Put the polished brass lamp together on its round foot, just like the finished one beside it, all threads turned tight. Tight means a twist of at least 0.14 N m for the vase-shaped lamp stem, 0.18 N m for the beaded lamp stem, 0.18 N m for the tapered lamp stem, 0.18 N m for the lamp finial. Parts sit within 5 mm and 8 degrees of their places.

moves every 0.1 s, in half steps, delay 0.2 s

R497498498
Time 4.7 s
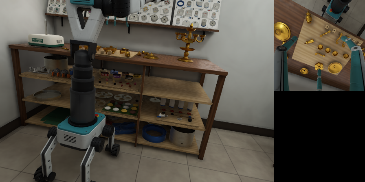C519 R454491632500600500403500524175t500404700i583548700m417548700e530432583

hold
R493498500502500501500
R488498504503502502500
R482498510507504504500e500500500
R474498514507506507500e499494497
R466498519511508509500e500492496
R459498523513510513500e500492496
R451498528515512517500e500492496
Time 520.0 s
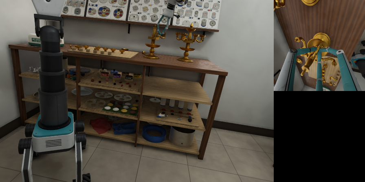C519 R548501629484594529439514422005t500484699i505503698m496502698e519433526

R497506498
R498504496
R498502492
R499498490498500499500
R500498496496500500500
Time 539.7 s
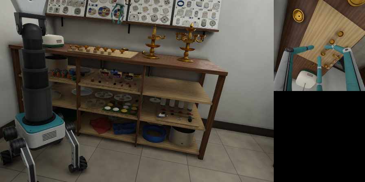C519 R443485674486599501488500401045t500470700i525514700m475514699e464427584

hold
hold
hold
hold
hold
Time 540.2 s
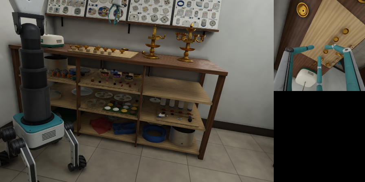C519 R442486675485599501489500401045t500470700i525514700m475514699e463427585

hold
hold
R495496497
R480488494
R456484491499500497500
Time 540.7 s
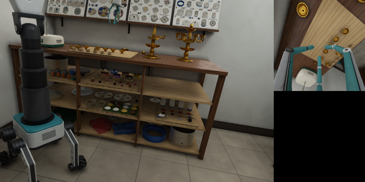C519 R441486675485599502489500401045t500470700i525514700m475514699e463427584

R422504485499500490500
R393534481498500484500
R374558478497502479500e481502540
R365566477497502479500e471508560
R362566478496502476500
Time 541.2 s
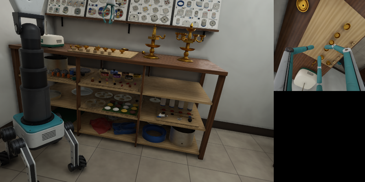C519 R425490672493600501488500401045t500470700i525514700m475514699e461425587

R362568478496502473500
R363568476496502469500
R363570476496502469500
R363570476496502469500
R363568476496502469500
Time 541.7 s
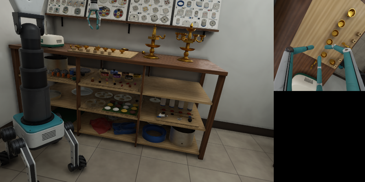C519 R394507668517599497486499401045t500470700i525514700m475514699e450427607

R363568476496502469500
R364568475497502472500
R366570476498502473500
R369570475499502476500
R379570474499500480500e359560557
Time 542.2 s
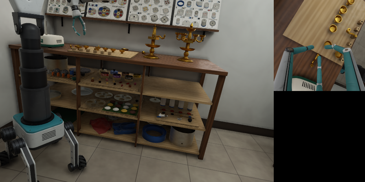C519 R368521664536593494485499401045t500470700i525514700m475514699e422440632

R396568476498500484500
R440560483501500491500
R480552487
R504534493
hold
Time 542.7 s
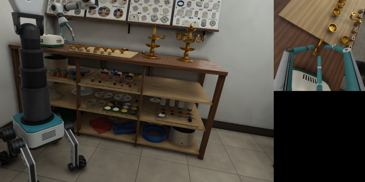C519 R350536660547588493484500401045t500470700i525514700m475514699e399451640

hold
R499496497500500500500
hold
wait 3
R500498496
hold
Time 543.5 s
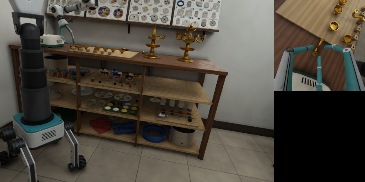C519 R350537660547588493484500401045t500470700i525514700m475514699e400451640

R503498495
R502496497
hold
hold
hold
R500498496500498500500
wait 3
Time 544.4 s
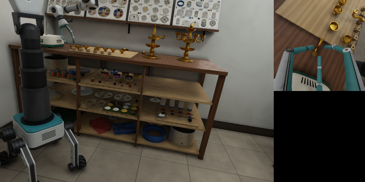C519 R351537660547588493485500401045t500470700i525514700m475514699e400451640

R512518496500498500500
R523536493
R529548492
R526544493
R518530495
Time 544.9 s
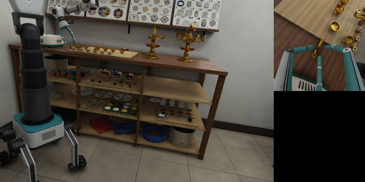C519 R354544659547588493486500401045t500470700i525514700m475514699e402452639

R509518497
R504506498
hold
hold
Rt500503500i497498500m502499500
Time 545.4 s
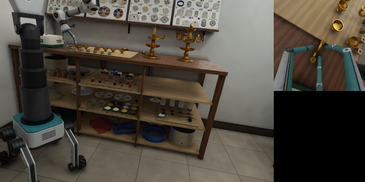C519 R356547659547588493486500401045t500470700i525514700m476514699e403453639

R501500498t500505500i495497500m504497500
Rt500505500
Rt500505500i495497500m504498500
Rt500505500i495497500m504498500
Rt500505500i495497500m504498500
Rt500505500i495497500m504498500
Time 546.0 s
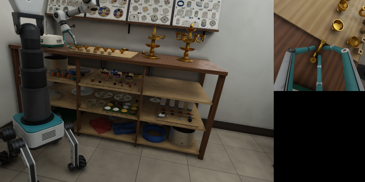C519 R356548659547588493486500401031t500478700i518510700m481511699e403453639

Rt500505500i495497500m504498500
Rt500505500i495497500m504498500
Rt500505500i495497500m504498500
Rt500501500i495497500m504498500
Ri495497499m504498500
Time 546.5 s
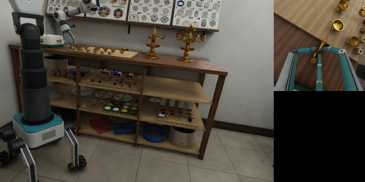C519 R356548659547588493486500401016t500485700i511507700m487508699e403453639

Ri499499499m504497500
Rm504497500
Rt500505498i495497498m503497498
Rt500513496i486491495m511493495
Rt500519493i477486490m519488491
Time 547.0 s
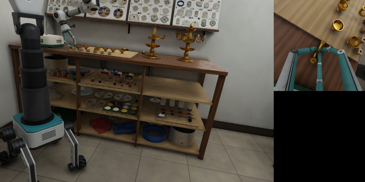C519 R356548659547588493486500401011t500484700i508505699m491506700e403453639

Rt500521492i479485489m519487490
Ri480489489m521489490
Rt500511496i483491492m517492493
Rt500493503i501501502m498503502
Ri500500502m501501502
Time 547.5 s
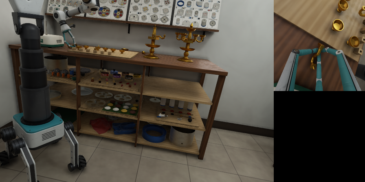C519 R356548659547588493486500401000t500493697i502501698m495501697e403453639

hold
Rm504499500
Rt500502499i497499498m502500499
Rt500509497i488494494m511495495
Rt500516494i479489490m519490491
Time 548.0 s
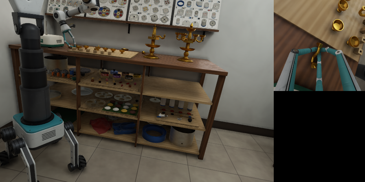C519 R356548659547588493486500401004t500487700i504502700m494503700e403453639

Rt500516494i478488489m521489490
hold
Rt500513495i478489489m521490490
Rt500495502i500501501m501501501
Rt500498501i496499499m504500499
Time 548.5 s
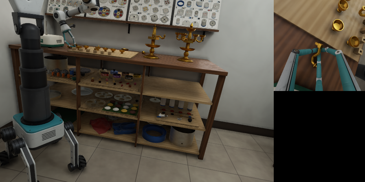C519 R356548659547588493486500401000t500492697i503500699m495501699e403453639

Rt500506498i487494494m513495495
Rt500516494i478489488m522489489
Rt500517493i475488487m524488488
Rt500510496i484493492m516493492
Rt500500501i498500498m503500498
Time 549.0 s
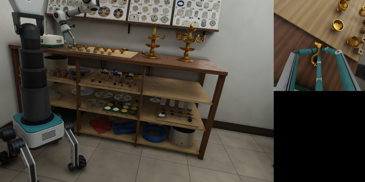C519 R356548659547588493486500401000t500493697i503500699m495501699e403453639

Rt500492502i507505501m495504501
Rt500487502i512508501m490507501
Rt500482501i515510501m486509501
Rt500479500i516510500m482511500
Rt500486500i512507500
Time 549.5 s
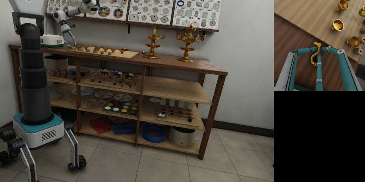C519 R356548659547588493486500401028t500476699i516509700m484509700e403453639

Rt500496500i507504500
Rt500504500m494503500
Rm495502501
Rm495502501
Rt500501500m495502501
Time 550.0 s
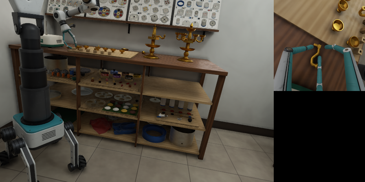C519 R356547659547588493486500401046t500470699i526515700m476515699e403453639

hold
Rm494502502
R499498497
hold
R499496497
R497492498m493502501
R494486498
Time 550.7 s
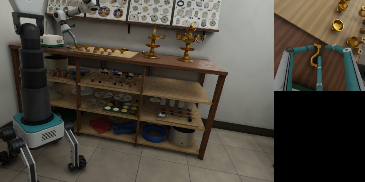C519 R356547659547588493486500401046t500470699i526515700m476515699e403453639

R487476499m494501501
R484470499
R487474499m503499500
Rm505499499
Rm505499499
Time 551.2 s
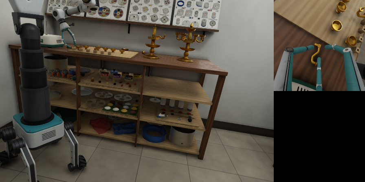C519 R354543659546588493486500401050t500470699i526515700m469516701e402452639

hold
hold
R497474498
R489452498
R473432502
R461432501
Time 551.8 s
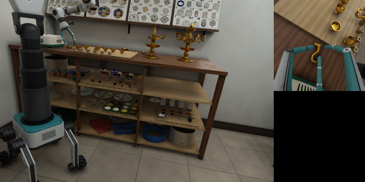C519 R352538660547588493486500401047t500470699i526515700m474515700e402452639

R471462500500498500500
R492496497
R508514495
hold
hold
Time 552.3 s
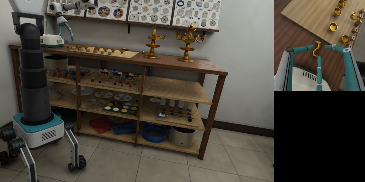C519 R349534660547588494487500401047t500470699i526515700m474515700e399451640

hold
hold
R501494498486466507500t500502500i497498500m503498500
R500492500471432512500t500505500i495497500m505497500
R502492501460406517500
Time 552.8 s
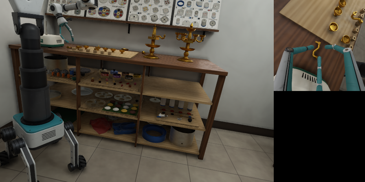C519 R349534660545589494497495400044t500472699i524514700m475514700e399451640

R502496501459400516500t500505500i495497500m505497500
R503498499460396515500t500501500i497498499m503499499
R504500498463396514500t500508498i490494497m510494497
R502500497465394513500t500502499i497498499m503498499
R504500498465394513500t500508498i491495497m509495497e531480492
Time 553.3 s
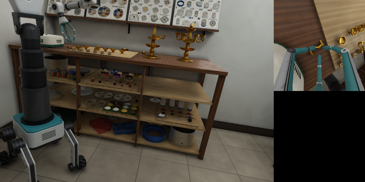C519 R349534661538593498562473426029t500478699i517510699m482511698e405448639

R502500497468392513500t500498502i505503502m496502502
R504500498469392511500
R503502495472392510500
R505502496475392510500
R504502498477392509500
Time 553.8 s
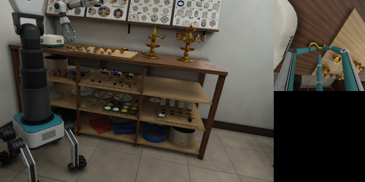C519 R349535661529596502596471501028t500479700i518510700m482510699e412445637

R504502498478390508500
R502502497480390506500
R504504498483392504500
R504510498488412504500
R506516499493436503500
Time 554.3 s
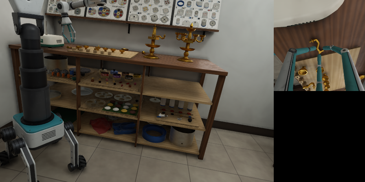C519 R349536661519598507563482576029t500479700i518510700m482510699e418443634

R504514498496464502500
hold
hold
hold
R507520497500496507500
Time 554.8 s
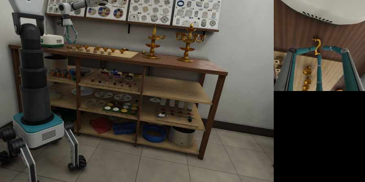C519 R349539662516598509538486591029t500479700i518510700m482510699e421443633

R513540499500494514500
R516552501500494514500
R512548500501496510500
R504534500
R500518500
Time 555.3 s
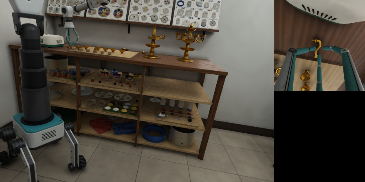C519 R351548662508599509536489593029t500479700i519510700m482510699e424442631

hold
hold
hold
R499506497t500506500i495497500m504498500
R499510497
Rt500506500m504498500
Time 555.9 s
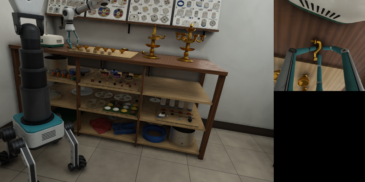C519 R351549662508599509536489593028t500480700i518510700m482510700e424443631

R502510501t500500499i499500500m504498500
Rt500499500m504498500
Rm504497500
Rt500497501m504497500
Rm504497500
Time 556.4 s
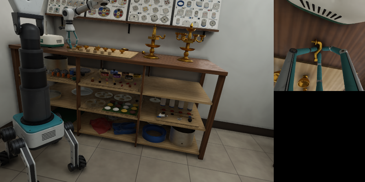C519 R351550662507599509536489593017t500484698i515509700m490506700e423443631

Rm505497500
Rt500501500i495496498m504498498
Rt500506499i489493496m508495496
Rt500511497i484490493m512492493
Ri490493496m510492495
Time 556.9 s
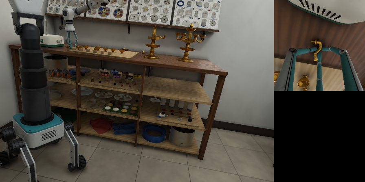C519 R351550662507599509536489593011t500483698i510507698m494504699e423443631

Ri496495499m508491496
Ri498495499
Ri497494499m507490496
Rm507489496
hold
Ri498493498m506488496
hold
R502502501
R502498501i499494499m505488496
R503492499
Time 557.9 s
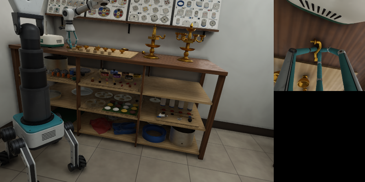C519 R351550662507599509536489593007t500483698i506504697m496503698e423443631

R501486498
R501480498
R499472497t500513496i500494499m504489496
R498468496
R498464492
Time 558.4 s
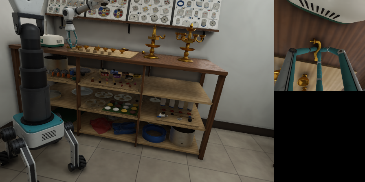C519 R351548663508599509536489593007t500482698i507503697m496502698e424442630

R497462472
R495460449
R490454420
R486448400
R483444389
